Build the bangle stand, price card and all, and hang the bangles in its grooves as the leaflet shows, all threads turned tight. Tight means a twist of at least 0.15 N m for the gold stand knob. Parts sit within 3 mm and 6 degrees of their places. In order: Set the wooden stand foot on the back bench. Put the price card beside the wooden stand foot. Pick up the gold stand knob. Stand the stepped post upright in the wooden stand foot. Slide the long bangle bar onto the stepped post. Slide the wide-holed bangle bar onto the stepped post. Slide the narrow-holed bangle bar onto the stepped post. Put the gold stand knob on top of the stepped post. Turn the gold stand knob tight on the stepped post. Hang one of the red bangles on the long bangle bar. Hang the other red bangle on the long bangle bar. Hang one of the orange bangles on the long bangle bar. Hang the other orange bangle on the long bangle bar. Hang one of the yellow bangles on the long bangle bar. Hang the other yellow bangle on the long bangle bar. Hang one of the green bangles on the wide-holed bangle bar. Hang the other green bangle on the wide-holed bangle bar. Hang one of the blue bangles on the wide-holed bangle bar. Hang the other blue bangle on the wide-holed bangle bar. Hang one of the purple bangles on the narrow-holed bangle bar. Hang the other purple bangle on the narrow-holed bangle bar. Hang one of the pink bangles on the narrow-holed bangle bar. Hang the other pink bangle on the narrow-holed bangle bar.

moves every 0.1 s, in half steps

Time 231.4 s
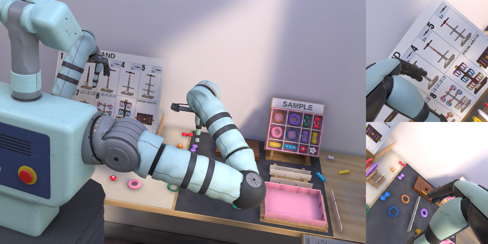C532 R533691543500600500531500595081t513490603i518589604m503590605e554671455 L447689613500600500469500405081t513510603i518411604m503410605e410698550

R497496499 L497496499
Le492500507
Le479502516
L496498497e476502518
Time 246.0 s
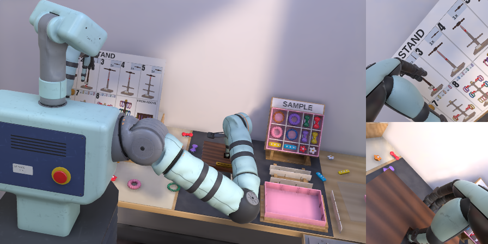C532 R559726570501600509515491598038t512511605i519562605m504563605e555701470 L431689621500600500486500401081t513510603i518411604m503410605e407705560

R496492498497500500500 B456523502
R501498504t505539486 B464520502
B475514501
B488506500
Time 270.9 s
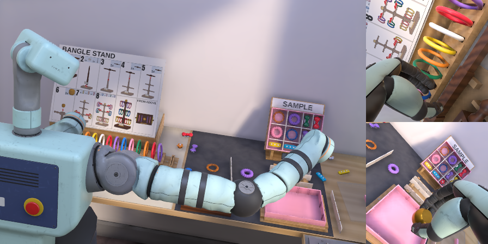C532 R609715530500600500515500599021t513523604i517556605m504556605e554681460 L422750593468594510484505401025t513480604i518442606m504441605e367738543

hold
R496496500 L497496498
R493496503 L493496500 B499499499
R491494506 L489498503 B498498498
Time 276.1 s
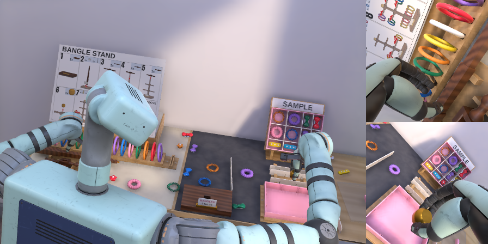C532 R608715530500600500515500599021t513523604i518556605m504556605e595688436 L421750593467594510484505401025t513480604i518442606m504441605e375716517

hold
hold
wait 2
E505500
E523499
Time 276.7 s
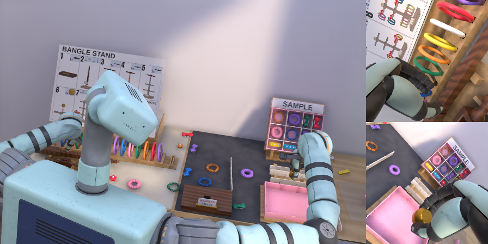C532 R608715530500600500515500599021t513523604i518556605m504556605e595688436 L421750593467594510484505401025t513480604i518442606m504441605e374716517

E553497
E587496
E616495
E634494
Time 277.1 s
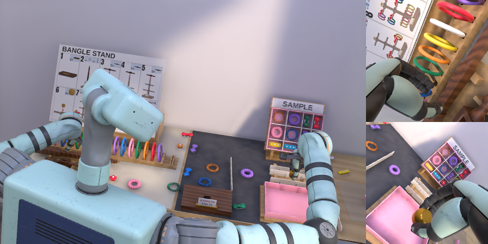C532 R608715530500600500515500599021t513523604i518556605m504556605e595688436 L421750593467594510484505401025t513480604i518442606m504441605e374716517

E640494
E633494
E613495
E582496
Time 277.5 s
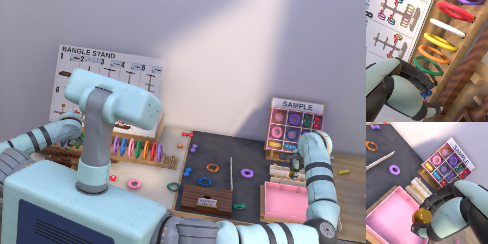C532 R608715530500600500515500599021t513523604i518556605m504556605e595688436 L421750593467594510484505401025t513480604i518442606m504441605e374716517

hold
hold
hold
hold
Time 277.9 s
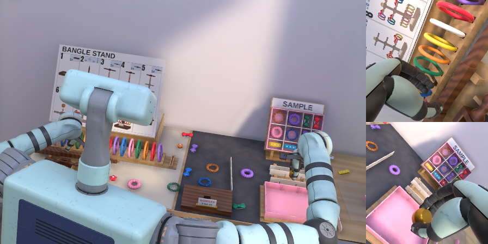C532 R608715530500600500515500599021t513523604i518556605m504556605e595688436 L421750593467594510484505401025t513480604i518442606m504441605e374716517

hold
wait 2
L498518500
L497538503
L495536503
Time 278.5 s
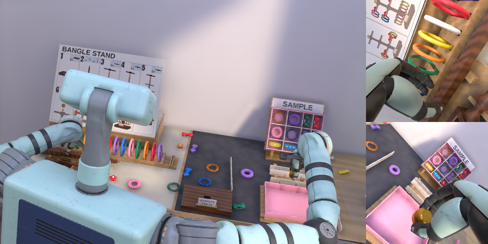C532 R608715530500600500515500599021t513523604i518556605m504556605e595688436 L420755594467594510484505401026t513480604i518442606m504441605e375718517

L492528502
L496514499
L498502499
hold
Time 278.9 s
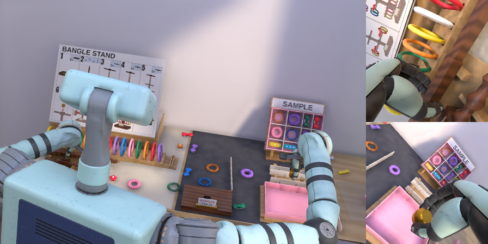C532 R608715530500600500515500599021t513523604i518556605m504556605e595688436 L419759594467594510484505401026t513480604i518442606m504441605e375719516

Lt500497500i500504500m500503500
Lt500495500i500506500m500505500
Lt500495500i500507500m500505500
Lt500496500i500507500m500505500
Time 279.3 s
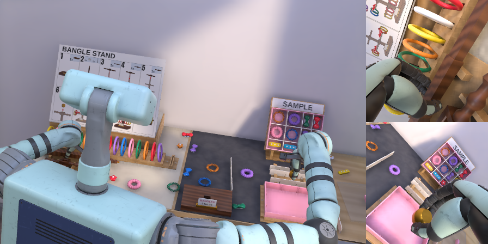C532 R608715530500600500515500599021t513523604i518556605m504556605e595688436 L419759594467594510484505401016t513475605i518447606m504446605e375719516

Lt500496500i500507499m500505500
L500496498t500501500i500502499m500505500
Lt500498500i500504499m500501500
Lt502481494i499513496m500504498
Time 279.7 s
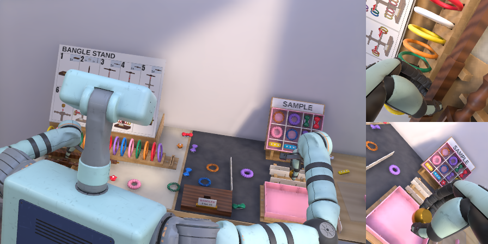C532 R608715530500600500515500599021t513523604i518556605m504556605e595688436 L419759594467594510484505401014t513476605i518450606m504449606e375719516

Lt504466484i498522490m500509495
Lt506458475i498528484m501513493
Lt506460476m501513493
Lt506460476i497529484m500515493
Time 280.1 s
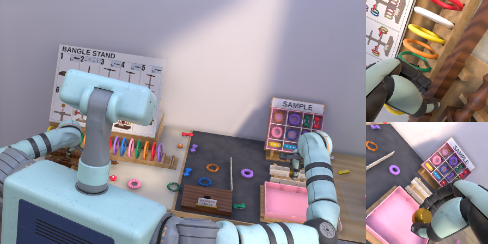C532 R608715530500600500515500599021t513523604i518556605m504556605e595688436 L419759594467594510484505401010t513473604i518451606m505449605e375719516

Li497529483
hold
hold
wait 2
L501496498
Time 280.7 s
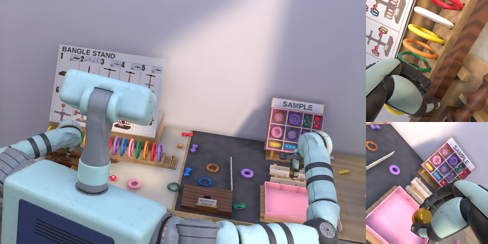C532 R608715530500600500515500599021t513523604i518556605m504556605e595688436 L419759594467594510484505401010t513473604i518451606m501450605e375719516

Rt500515496m500495498
hold
hold
L500478498
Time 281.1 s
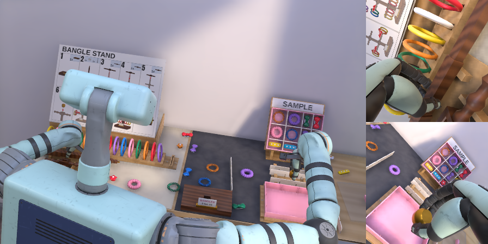C532 R608715530500600500515500599021t512522604i518556605m503556605e595688436 L420758594467594510484505401010t513473604i518451606m501450605e375719516

L500456498
L501426498
L507406494499500496500
L529408485499500486500
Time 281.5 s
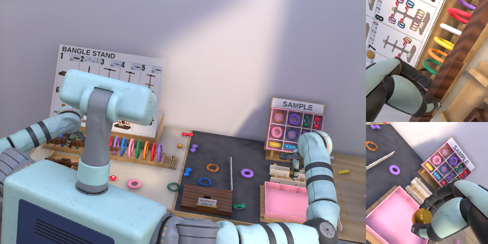C532 R608715530500600500515500599021t512522604i518556605m503556605e595688436 L422742593470595510484505401010t513473604i518451606m501450605e374715518

L555424472498500476500e515488519
L573444464496500468500e521498518
Rt502516495 L581460460495500464500e528510514
L585466459495500464500t505460476i498530483m504514492
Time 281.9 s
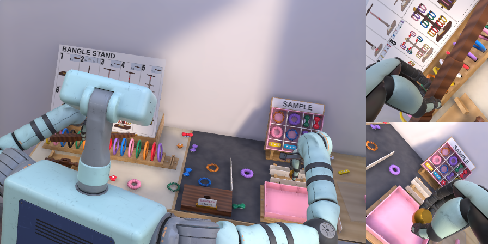C532 R608715530500600500515500599021t513522604i518556605m503556605e595689436 L438732586493600507485506401010t513474604i518451606m501450605e378714521

L584468457495498464500
L584470457495498462500
L582470457495500462500i498529483m497513493
L582470457495500462500
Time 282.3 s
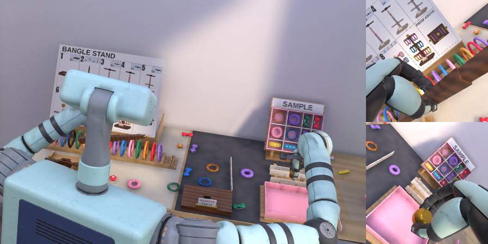C532 R608715530500600500515500599021t513523604i518556605m503556605e595688436 L458726576521598504488506401009t504472603i518454605m507448606e385718522

L583470459495500462500t514460476i498526485m496516492
L583470459495500462500
L584470457495500462500t517461476m500518491e553530497
L582470457495500464500e558534492
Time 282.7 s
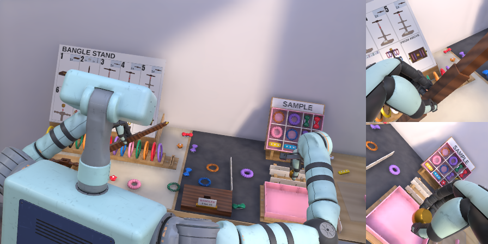C532 R608715530500600500515500599021t513523604i518556605m503556605e595688436 L478719567548588500490505401010t507474604i518453606m501449605e395724523

L582472457497500464500e557532490
L584474457497500462500
L585474459495500462500t510458475i499528484m504513493
L588476462495500464500
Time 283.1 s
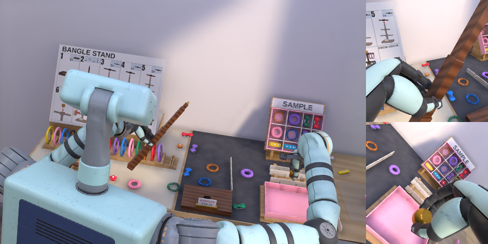C532 R608715530500600500515500599021t513523604i518556605m503556605e595688436 L498713558570571497491504400010t514474605i517451606m503452604e408731520

L590482466498500466500
L595490469496500468500
L599498474497500470500
L600504480497498472500i499529483m500511494
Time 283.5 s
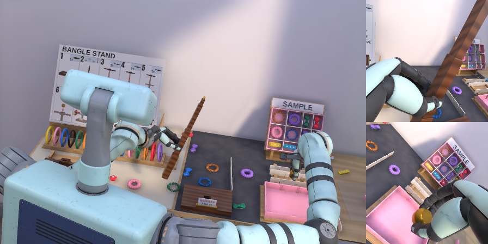C532 R608715530500600500515500599021t513523604i518556605m503556605e595688436 L520712551585553495492503400010t515474605i517451606m505452604e423736514

L599508482498498474500e559506479
L599512484498500476500e543488500
L594516487498500476500e536478514
L567528490500498482500e521484511
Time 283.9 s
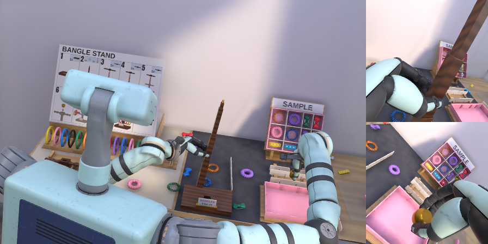C532 R608715530500600500515500599021t513523604i518556605m503556605e595688436 L542715548593537494493502400010t515474605i518451606m506452604e435734513

L537544493500498490500e504492507
L514548499e494502499
L498546500500500498500e490510494
L496528501t505458474
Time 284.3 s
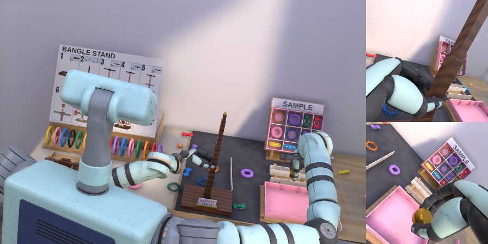C532 R608715530500600500515500599021t513523604i518556605m503556605e595688436 L546725547594534494493501400010t515474605i518451606m506452604e434735513

L496508501
hold
hold
Lt505459475
L498496499
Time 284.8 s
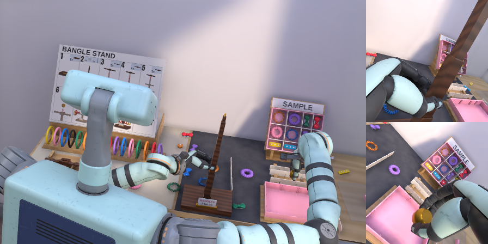C532 R608715530500600500515500599021t513523604i518556605m503556605e595688436 L546726547594534494493502400010t515474605i518451606m506452604e434735513

hold
L496496499
hold
hold
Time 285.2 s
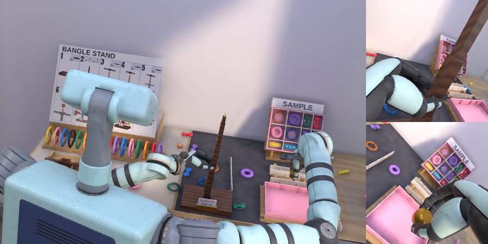C532 R608715530500600500515500599021t513523604i518556605m503556605e595688436 L546725547594534494493501400010t514474605i518451606m506452604e434735513

hold
L496506501508504492500
L494514501515506486500
L494514501512504491500
